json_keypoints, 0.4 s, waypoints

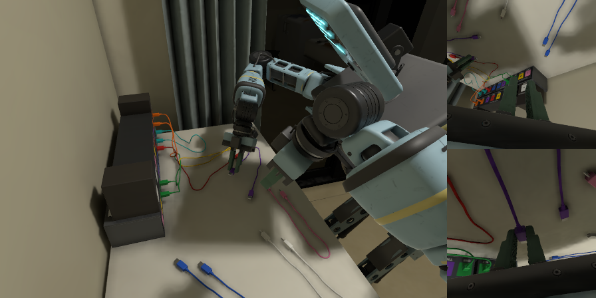R 460 -199 842, 33 38 -86, -74 67 1, 16. L 488 158 1092, 30 -41 -86, 80 60 -1, 14. Base. Camera 668 521 1433, -19 -81 -56, -97 25 -2
{"right": {"points": [419.7, -244.4, 946.0, 473.0, -210.7, 842.4, 446.5, -186.9, 842.6]}, "left": {"points": [452.0, 207.3, 1196.0, 501.4, 168.6, 1092.3, 473.8, 148.0, 1092.5]}, "base": [0.0, 0.0, 0.000]}

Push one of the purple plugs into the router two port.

{"right": {"points": [482.5, -255.5, 951.5, 545.3, -240.2, 849.5, 533.9, -216.0, 849.6]}, "left": {"points": [452.5, 207.7, 1195.5, 501.7, 169.0, 1091.7, 474.0, 148.5, 1091.9]}, "base": [0.1, 0.0, 0.000]}
